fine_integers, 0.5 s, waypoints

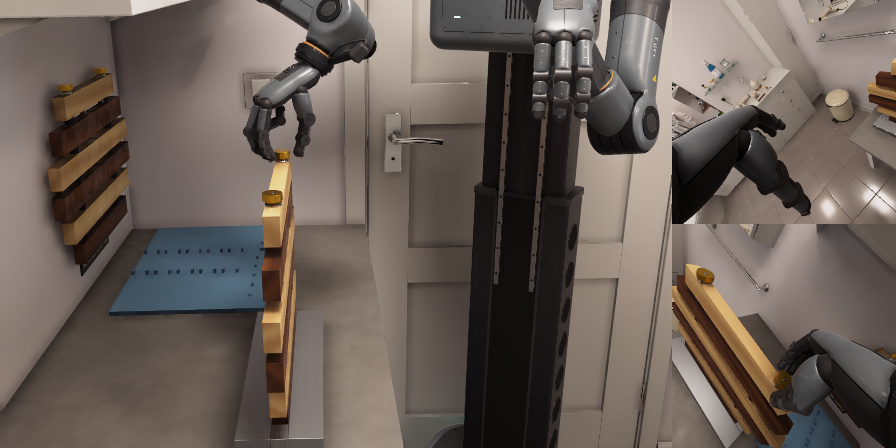R 508 -200 353, 0 0 -100, 82 -57 0, 34, tips 15 22 124, 26 71 125, 6 74 125, -13 41 60. L 508 215 465, 0 0 -100, -94 -33 0, 96, tips 17 13 122, 29 -106 123, 6 -107 125, -18 -107 121. Camera 1424 491 627, -79 -51 -33, -54 84 -2
50805,-20047,35285,27828,14502,-37,3408,1524,2184,12376,2570,7083,12474,560,7400,12451,-1335,4131,5994,50789,21486,46496,-25598,18165,39,9600,1693,1268,12195,2906,-10601,12348,560,-10693,12458,-1799,-10702,12099

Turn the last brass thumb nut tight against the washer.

50999,-19931,35265,27808,14728,43,3415,1690,2139,12374,2615,7203,12474,560,7200,12451,-1330,4013,6640,50898,21623,46415,-25617,18151,41,9600,1693,1268,12195,2906,-10601,12348,560,-10693,12458,-1799,-10702,12099
